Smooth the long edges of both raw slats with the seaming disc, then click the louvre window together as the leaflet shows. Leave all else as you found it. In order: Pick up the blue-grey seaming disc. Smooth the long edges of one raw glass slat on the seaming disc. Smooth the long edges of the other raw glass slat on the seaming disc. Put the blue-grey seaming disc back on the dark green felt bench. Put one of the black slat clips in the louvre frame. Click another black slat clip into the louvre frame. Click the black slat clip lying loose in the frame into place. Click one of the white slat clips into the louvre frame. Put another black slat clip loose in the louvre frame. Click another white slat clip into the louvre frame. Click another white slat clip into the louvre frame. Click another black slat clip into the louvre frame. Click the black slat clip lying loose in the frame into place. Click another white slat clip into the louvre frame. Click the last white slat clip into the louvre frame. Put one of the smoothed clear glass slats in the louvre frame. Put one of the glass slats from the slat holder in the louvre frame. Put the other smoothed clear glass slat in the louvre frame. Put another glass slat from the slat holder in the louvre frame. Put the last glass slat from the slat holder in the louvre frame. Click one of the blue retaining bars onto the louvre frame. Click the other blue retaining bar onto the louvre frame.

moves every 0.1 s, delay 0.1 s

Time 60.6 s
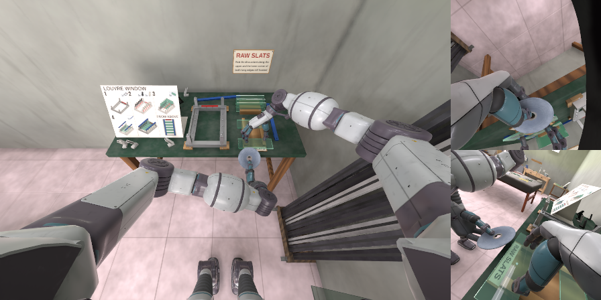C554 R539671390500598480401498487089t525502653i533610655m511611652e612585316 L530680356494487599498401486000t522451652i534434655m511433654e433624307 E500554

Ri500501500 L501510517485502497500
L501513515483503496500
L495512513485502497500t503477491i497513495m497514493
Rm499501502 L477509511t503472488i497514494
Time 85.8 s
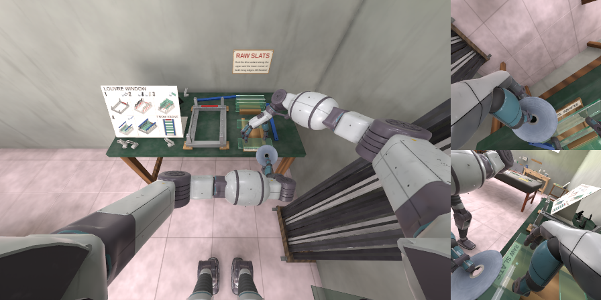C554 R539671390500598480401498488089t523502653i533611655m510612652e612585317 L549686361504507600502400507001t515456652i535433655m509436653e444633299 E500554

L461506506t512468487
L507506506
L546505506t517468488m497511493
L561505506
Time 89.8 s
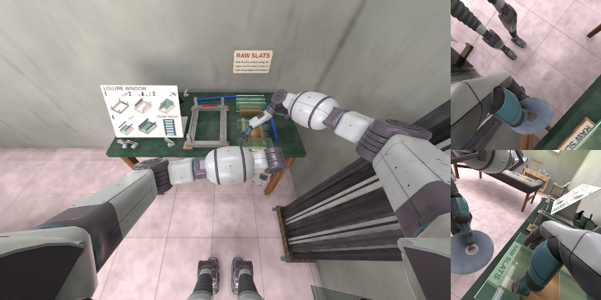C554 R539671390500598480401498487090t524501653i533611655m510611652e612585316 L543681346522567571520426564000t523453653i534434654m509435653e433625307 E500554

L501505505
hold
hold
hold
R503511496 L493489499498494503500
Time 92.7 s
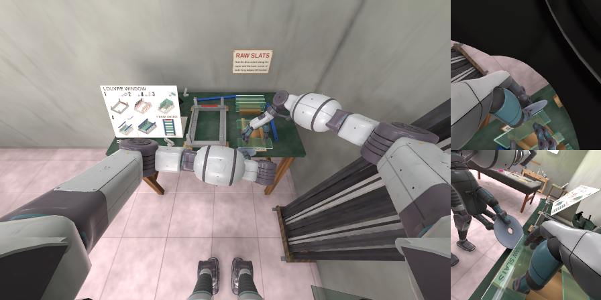C554 R540671388499598480401496489087t523505653i533611655m509613655e615586314 L517666359495524597508403525001t521454653i535433655m508431654e417609317 E500554

L533501506
Rm499504502 L559501505
L566501504t502472488m498521489
Rt489506500m500505502 L564501504
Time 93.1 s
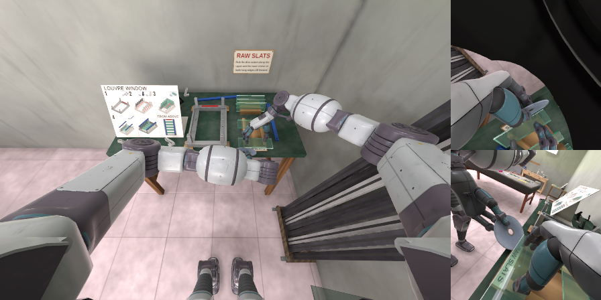C554 R540671388499598480401496489087t522504653i533611655m508612655e615586314 L530667360493524597508403524002t520453653i535432655m509430655e435612318 E500554

L554500504m498519490
Rt489505499 L515500504
L472500505
L444500506
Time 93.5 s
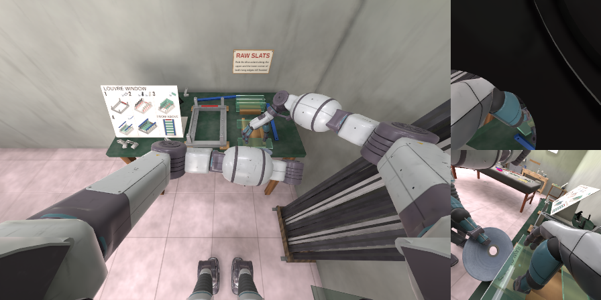C554 R539671388499598480401497489086t522506653i533611655m508613655e614585314 L542667359492524597508403525002t521454653i535433655m509430655e441613318 E500554

Rt489503499 L437500507
Rm501502502 L437500507
Rt489503500m501502502 L446500507e449488498
L486501506
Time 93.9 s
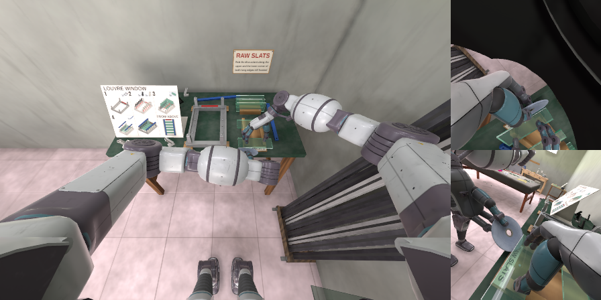C554 R540671388499598480401496490087t522505653i533611655m508612654e616586314 L519666359494524597507403524002t521454653i535433655m509430655e418609317 E500554

Rt488504500 L530501506
L558501505
L565501504t503473489m498520489
Rm500505502 L564501504m497522488
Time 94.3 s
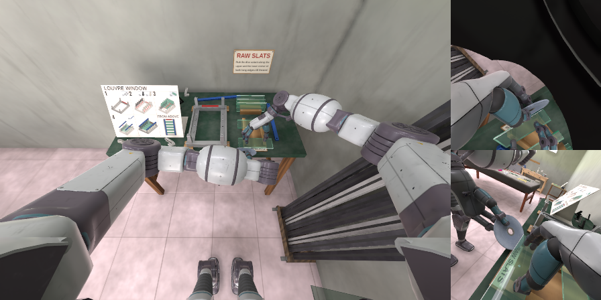C554 R540671388499598480401497490087t521504654i533611655m509611654e616585314 L530667360493524597508403524002t520453653i535432655m510430656e435612318 E500554

Rt489505499 L555500504
L515499505
L471500505m493523487
Rt490503499 L443500506m494520488
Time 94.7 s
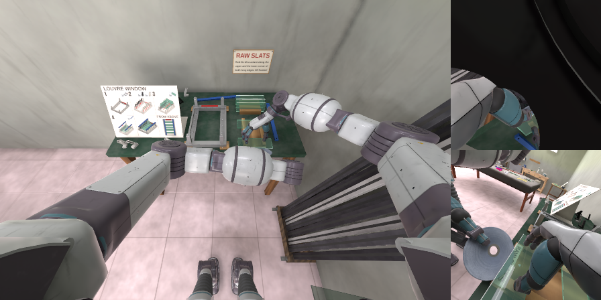C554 R539671388499598480401497489086t521506653i533611655m509613654e614585314 L542667359492524597508403525002t522454653i535433655m513430655e441612318 E500554

Rm501502503 L437500507
Rt490502499m501502503 L437500507
L447500507t502472488m496522488
L486501506
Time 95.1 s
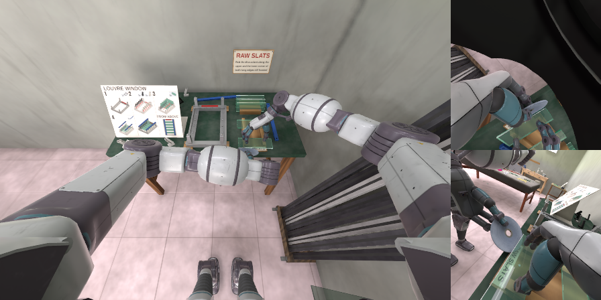C554 R540671388499598480401497490087t521504653i533611655m509612655e616585314 L519666359495524597507403525001t521454653i535434655m511430654e418609316 E500554

L529501506
L557501505e558506508
Rt491505500 L565501504
L564500504
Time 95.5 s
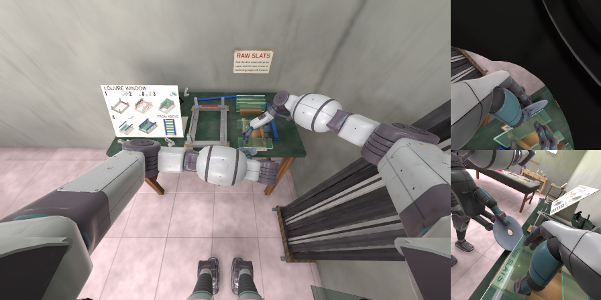C554 R540671388499598480401496490087t520504653i533611655m509611655e616585314 L530667360493524597508403524001t520454653i535434655m510430655e435611318 E500554

Rm500504502 L555500504
Rt491503500 L515499504
Rt492503500 L472500505
Rt492503500 L443500506
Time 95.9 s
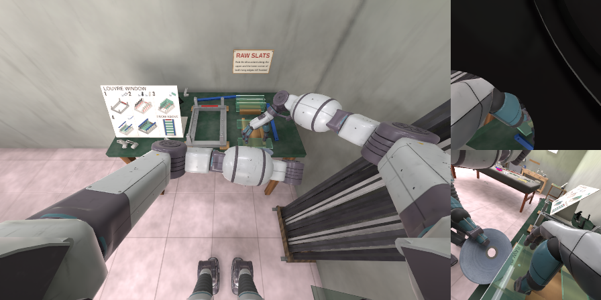C554 R539670388499598480401497489086t520506653i533611655m509613655e614585314 L542666359492524597508403525001t521454653i535434655m510430654e441612318 E500554

L437500507
Rt492502500 L438500507
Rt493502500m500503502 L443500506
L462500506
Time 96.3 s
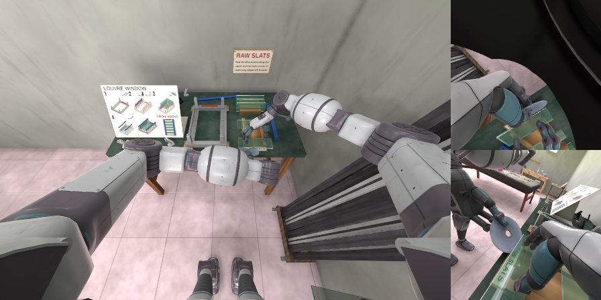C554 R540670388499598480401497489087t520504654i533611655m509612655e616585314 L519666359495524597507403524001t521454653i535434655m509430654e418609317 E500554

Rt493502499
Lt504472489i497510496m498520490
L500501506
Rt494503500 L503501506m496521488
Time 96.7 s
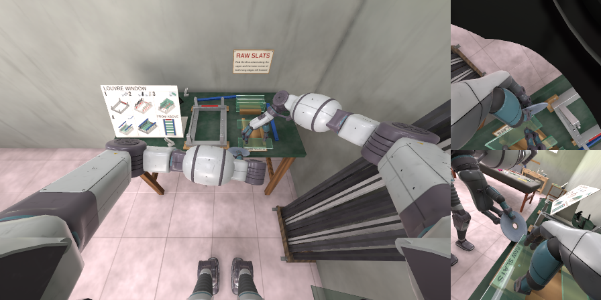C554 R540671388499598480401497489087t520504653i533611655m509612654e615585314 L513666359495524597508403524001t521454653i534437654m513429655e414608316 E500554

L523501505i498507497m493523487
L545501505
Rm501504502 L562501505m494526485
Rm501506502 L565501505
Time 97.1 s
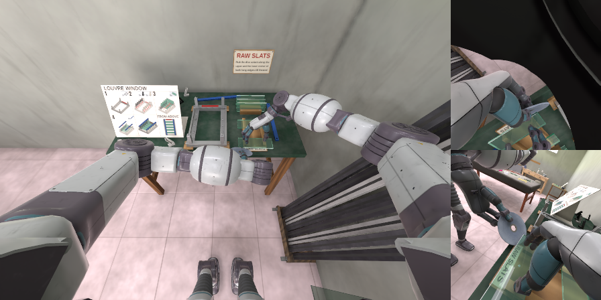C554 R540671388499598480401497489088t521503653i533611655m509610654e616586314 L521666359493524597508403524001t521454653i534435654m512429655e423610317 E500554

Rt494504500 L564501504
L555500504m496524486e552499502
L516499504
L472499505
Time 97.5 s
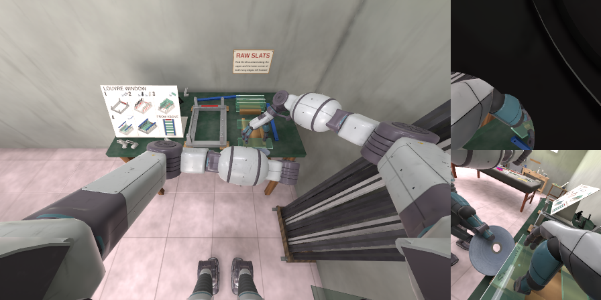C554 R540671388499598480401497489087t521504653i533611655m510612654e615585314 L545667360492524597508403525001t521454653i534435654m510430655e447612318 E500554

Rt494502500m500504502 L444500506
L436500507m497521487
Rm500502503 L437500506
L446500506
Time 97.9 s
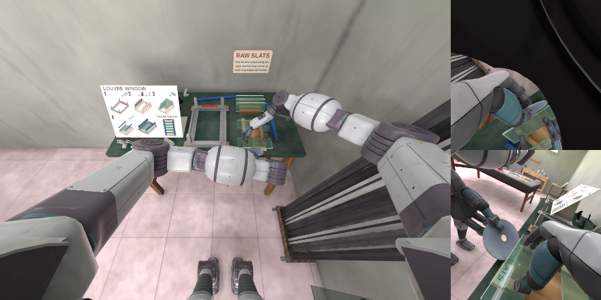C554 R540671388499598480401497489087t521504653i533611655m509612654e616585314 L525666359494524597508403525001t522454653i534435655m509431654e423610317 E500554

Rt495502500 L486500506m498523487
Rm499504502 L530501506
L558501505
L565501504
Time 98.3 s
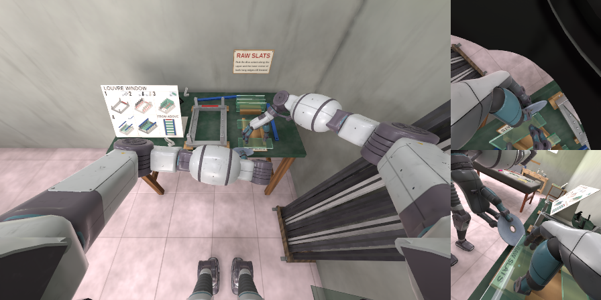C554 R540671388499598480401497489088t521503653i533611655m509610655e616586314 L521666360494524597508403524001t521454653i534434655m509431654e423610317 E500554

Rm500506502 L564500504
Rt495503500 L555500504
L515500504
L472500505
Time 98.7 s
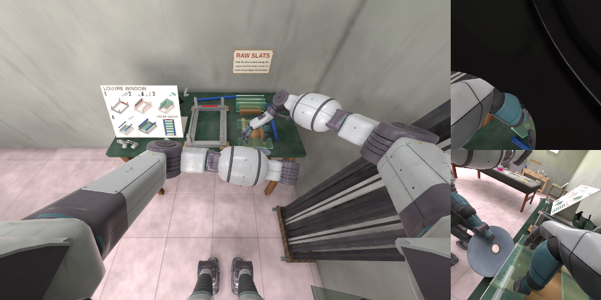C554 R540671388499598480401497489087t521504653i533611655m509612654e615585314 L545667360492524597508403525001t521454653i534434655m509430654e447613318 E500554

L444500506
L437500506t502472489m499521489
Rt495500501 L437500506e440488499
Rm499503503 L446500506m499522488
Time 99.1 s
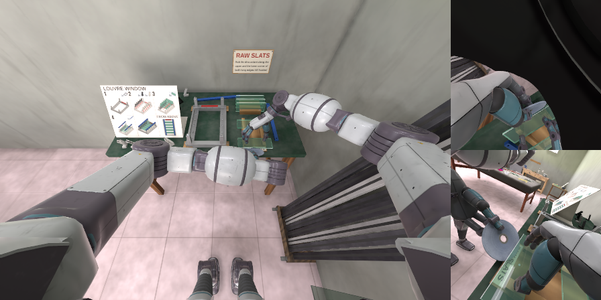C554 R540671388499598480401497489087t521504653i533611655m509612654e615585314 L525666359494524597508403525001t522454653i534434655m508431654e424610317 E500554

L486500506
Rt495501500 L529501506t501472488m499520489
Rm500506502 L558501505m499523488
Rt496503499 L565501504
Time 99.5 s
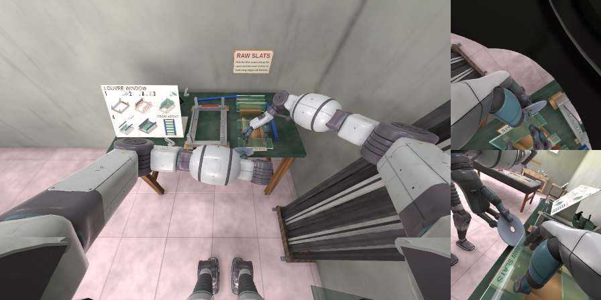C554 R540671388499598480401497489088t521503654i533611655m509610655e616586314 L521666360494524597508403524001t521454653i534434655m508430654e423609318 E500554

Rt496503499m500507502 L564501504
Rm500506502 L561500504502502499500
L554500504502506495500
Rt496502500 L548500504501509491500
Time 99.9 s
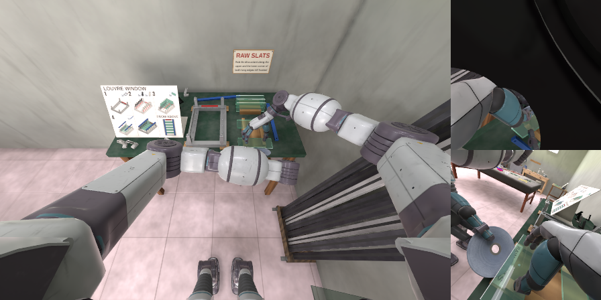C554 R540671388499598480401497489087t521504653i533611655m509612654e615585314 L547667360493524597508403524001t520454653i534434655m508431654e450613318 E500554

L543500505501512489500
L536500505501512489500
L503500504502509492500
L467500504
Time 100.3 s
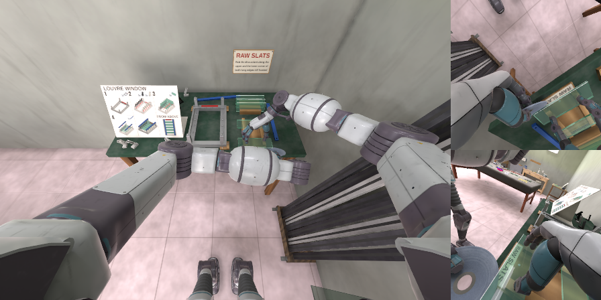C554 R540671388499598480401497488087t521504653i533611655m509612654e615585314 L563667360509524597499403525001t520454653i534434655m508431654e451613318 E500554

Rm499505502 L443500505
L437500506t502473489i498509497m500520489
Rt497500501m499504502 L438500507
L447500507
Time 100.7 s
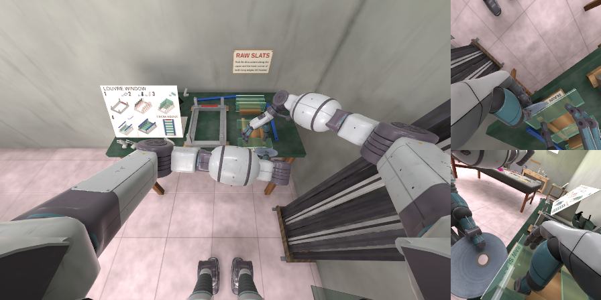C554 R540671388499598480401497488087t521505653i533611655m509613654e615585314 L545667359513524596498403525001t521454653i534435655m507431654e433611318 E500554

L486500506m500521488e488496501
L529501506
L558501505m500523487
Rt498503500 L565501505
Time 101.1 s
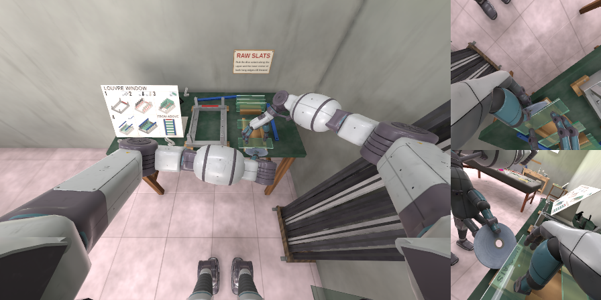C554 R540671388500598480401497488088t520503653i533611655m509610654e616585314 L538667360513524596498403524001t520454653i534435655m507431654e427610318 E500554

L564500504
Rt498502500 L554499504
Rm499506503 L516499504
L472500504
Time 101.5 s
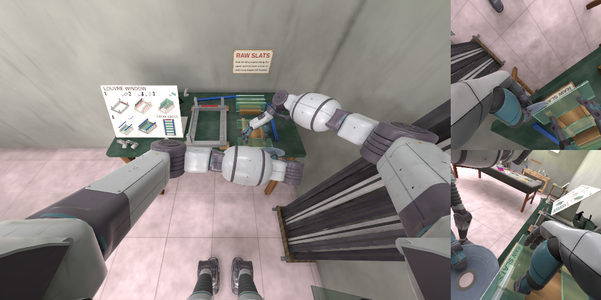C554 R539671388500598481401497488087t521504653i533611655m509612654e615585314 L561667360511524596498403524001t520454653i534435655m507431654e449612318 E500554

L444500506
L436500506t501473489m500522488
Rm500504502 L437500507m500520489
Rt499501500 L447500506m499521488
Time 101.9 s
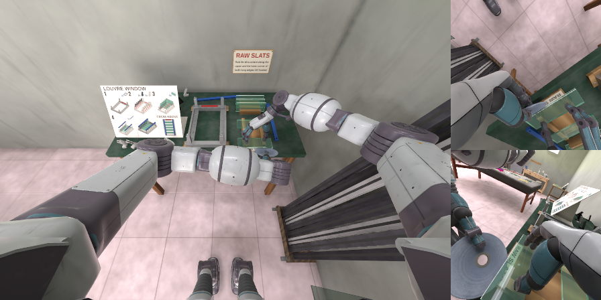C554 R540670388499598481401497488087t521505653i533611655m509612655e615585314 L545667359513524596498403525001t521454653i534434655m507431654e433611318 E500554

L487500506
L529501506i498508497m494524486
Rm499506502 L557501505t499473489m494526484
L564500504
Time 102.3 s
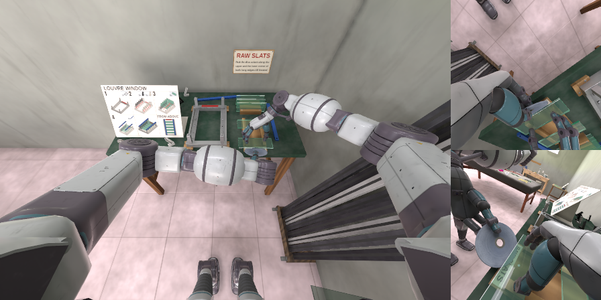C554 R540671388499598480401497488088t521503653i533611655m509610654e616586314 L541667360512524596497403524001t521454653i535435655m511430654e432611318 E500554

Rm499507502 L564500504e562502501
Rt498502501m499507502 L558500504t503473489m498525486e557500499
L539500504e536499499
hold
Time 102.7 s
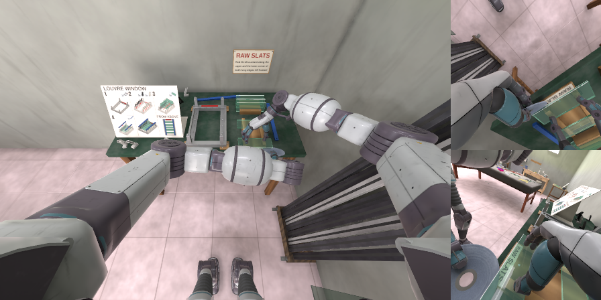C554 R540671388499598480401497488087t521504653i533611655m509612654e615585314 L563667360511524597498403524001t519454653i535434655m509430654e453612318 E500554

L503500504
Rt499501501 L501500504
L498501504
L479501504
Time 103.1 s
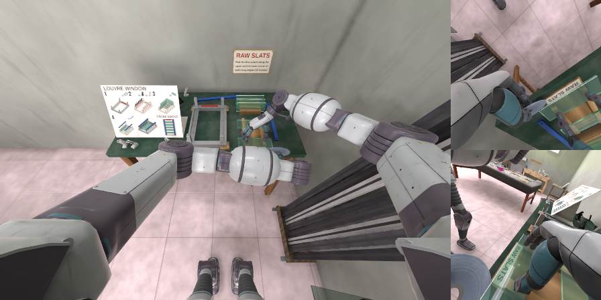C554 R540671388500598480401497488087t521504654i533611655m509612654e615585314 L565667360511524597497403524001t520454653i535434655m509431654e454612318 E500554

Rt499501500 L456500504
R502528495 L440500506i497510496m498522487
Rm499505503 L436500507
L438500507
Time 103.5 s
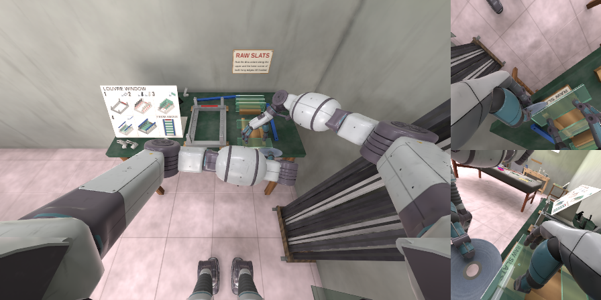C554 R540671388500598481401497488087t521505654i533611655m509612654e615585314 L548667359513524596497403525001t521454653i535435655m509431654e432611318 E500554

L447500507
Rt499501500 L486500506
L529501506
Rt500501500m498508502 L557501505
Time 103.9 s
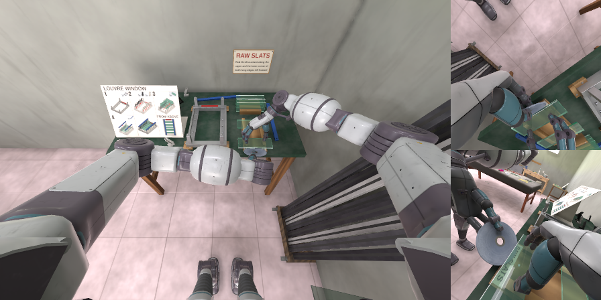C554 R540670388499598481401497488088t521503653i533611655m509610655e616586314 L535667360513524596497403525001t521454653i535435655m510430654e426610318 E500554

Rt500503500 L565501505i498507497m496526484
L564500504
Rm498508502 L555500504
L515500504m497525485
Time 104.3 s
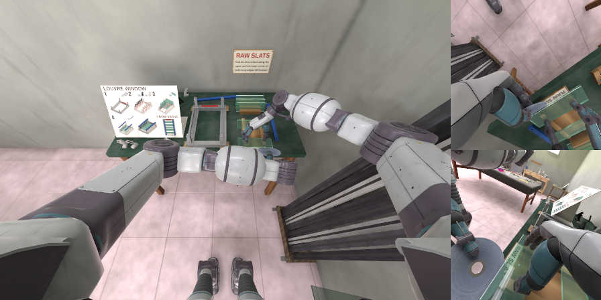C554 R539671388499598481401497488087t521504653i533611655m509612655e614585314 L558667360511524596498403524001t520454653i535435654m509430654e449613318 E500554

L472500504
Rm499507501 L443500505m498523486e442494504
L436500506e438492502
L437500506e439492499
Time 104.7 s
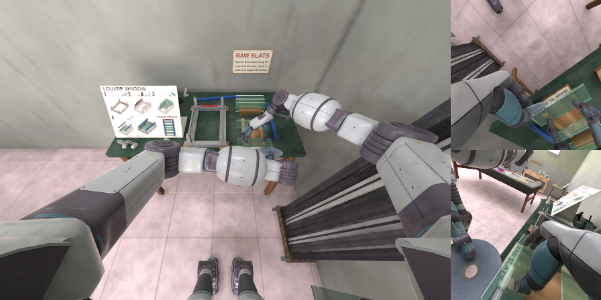C554 R539671388499598481401497487087t521505653i533611655m509613655e614585314 L551667360512524596498403524001t521454653i535434655m508430654e439612318 E500554

Rt500501501m499507502 L447500506
L487500506
L530501506
L557501505
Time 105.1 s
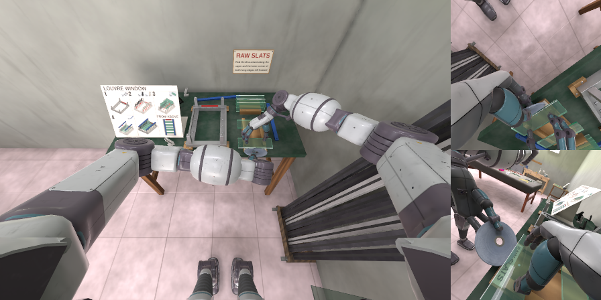C554 R540671388500598481401497488088t521503653i533611655m509611654e616585314 L536666360513524596498403524001t520454653i535434654m507430654e426610318 E500554

L564501504t503474489m499525485
L564501504
Rm499508503 L554500504
L515500504
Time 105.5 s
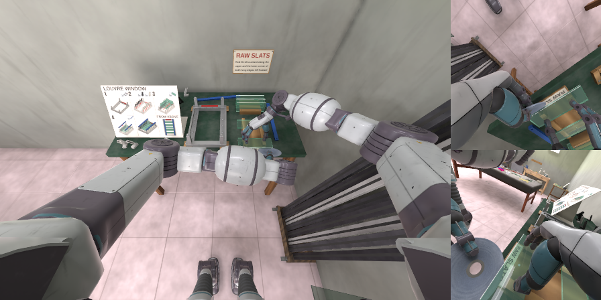C554 R539671388500598481401497487087t521504653i533611655m509612654e614585314 L556667360511524596498403524001t520454653i535435654m508430654e444612318 E500554

L471500504
L443501505m498523487
L436500506
L437500506
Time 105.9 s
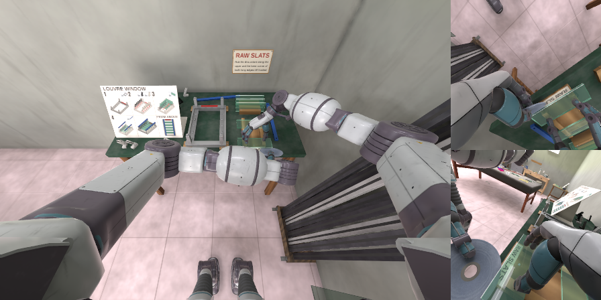C554 R540670388499598481401497488087t521505654i533611655m509612655e615585314 L548667359513524596498403524001t521454653i535434654m509430654e433611318 E500554

L447500506
L486501506e487496500
L529501506e531502504
Rt500501500 L556501505e557506505
